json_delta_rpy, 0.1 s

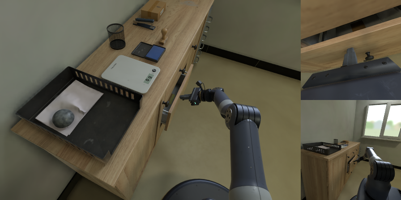R 399 -613 159, 82 1 -57, 1 -100 -1, 0. Camera 336 58 998, 23 -54 -81, -91 -42 3

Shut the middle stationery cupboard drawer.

{"arm": {"position": {"x": 8.1, "y": 0.2, "z": 0.0}}}
